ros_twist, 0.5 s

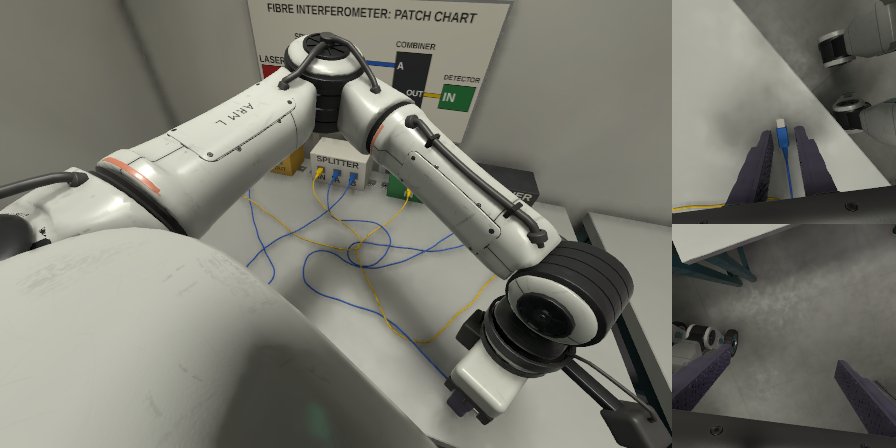R 283 -543 233, 0 0 -100, 0 -100 0, 128. L 327 -1 13, -1 -5 -100, -99 12 0, 27. Base. Head 45 45. Camera 127 58 454, 50 50 -71, 71 -71 0

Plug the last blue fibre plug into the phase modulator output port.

right_twist: {linear: {x: 0.000, y: 0.000, z: 0.000}, angular: {x: 0.00, y: 0.00, z: 0.00}}
right_gripper: {position: 0.128}
left_twist: {linear: {x: 0.000, y: 0.000, z: 0.015}, angular: {x: 0.00, y: 0.00, z: 0.00}}
left_gripper: {position: 0.000}
cmd_vel: {linear: {x: 0.000, y: 0.000}, angular: {z: 0.000}}
head: {pan: 0.00, tilt: 0.00}
